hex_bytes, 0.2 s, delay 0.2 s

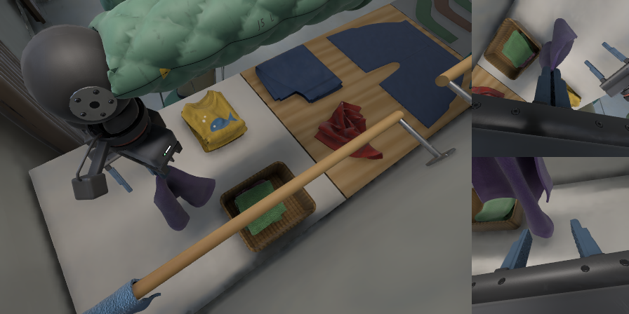R -217 591 205, 58 53 -62, -73 0 -68, 59. L -110 386 152, 13 99 -6, -89 14 42, 3. Base. Camera 798, 5 91 42, 100 -5 0

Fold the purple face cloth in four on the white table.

83781683E8567FC7CA86C800800800800800800FA8800800800
